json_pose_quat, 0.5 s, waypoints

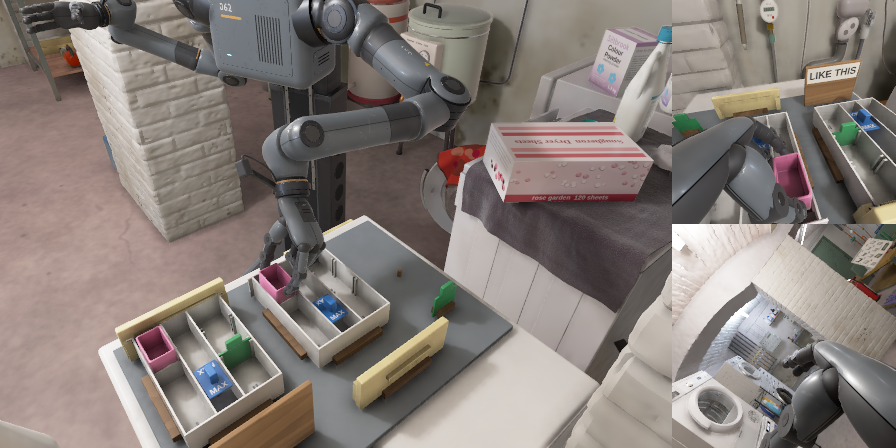R 289 -492 333, 86 50 7, 50 -86 5, 96, tips 17 -13 122, 29 106 124, 6 107 125, -18 107 121. L 580 354 79, 45 -21 -87, -27 -96 9, 36, tips 17 -10 124, 26 -79 125, 6 -45 63, -14 -43 56. Base. Camera 1037 706 646, -69 -37 -62, -47 88 0
{"right": {"position": [0.289, -0.492, 0.333], "rotation": [0.176, -0.652, -0.193, -0.711], "gripper": 0.096, "thumb": [0.017, -0.013, 0.122], "index": [0.029, 0.106, 0.124], "middle": [0.006, 0.107, 0.125], "ring": [-0.018, 0.107, 0.121]}, "left": {"position": [0.580, 0.354, 0.079], "rotation": [0.077, 0.958, -0.122, 0.247], "gripper": 0.036, "thumb": [0.017, -0.010, 0.124], "index": [0.026, -0.079, 0.125], "middle": [0.006, -0.045, 0.063], "ring": [-0.014, -0.043, 0.056]}, "base": [0.000, 0.000, 0.000]}

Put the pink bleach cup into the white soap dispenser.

{"right": {"position": [0.289, -0.493, 0.333]}, "left": {"position": [0.579, 0.351, 0.068], "rotation": [0.058, 0.958, -0.127, 0.252], "gripper": 0.021, "thumb": [0.018, -0.027, 0.122], "index": [0.026, -0.064, 0.123], "ring": [-0.013, -0.042, 0.057]}}
